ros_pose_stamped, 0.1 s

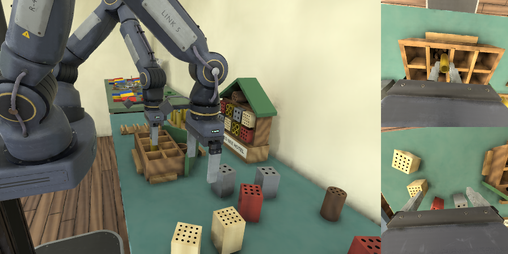R 423 -347 937, 0 0 -100, -1 100 0, 110. L 373 -44 874, 0 0 -100, 0 100 0, 23. Base. Camera 223 -758 1201, 36 87 -35, 93 -36 4
right_pose: {position: {x: 0.4228, y: -0.3465, z: 0.9365}, orientation: {x: 0.005, y: -1.000, z: -0.002, w: 0.001}}
right_gripper: {position: 0.1100}
left_pose: {position: {x: 0.3732, y: -0.0440, z: 0.8740}, orientation: {x: 0.002, y: -1.000, z: -0.001, w: 0.002}}
left_gripper: {position: 0.0230}
base: {forward: 0.0000, left: 0.0000, turn_left: 0.000}

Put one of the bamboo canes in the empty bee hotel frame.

right_pose: {position: {x: 0.4228, y: -0.3464, z: 0.9365}, orientation: {x: 0.005, y: -1.000, z: -0.002, w: 0.001}}
left_pose: {position: {x: 0.3733, y: -0.0440, z: 0.8665}, orientation: {x: 0.004, y: -1.000, z: 0.000, w: 0.002}}
left_gripper: {position: 0.0131}
base: {forward: 0.0000, left: 0.0000, turn_left: 0.001}
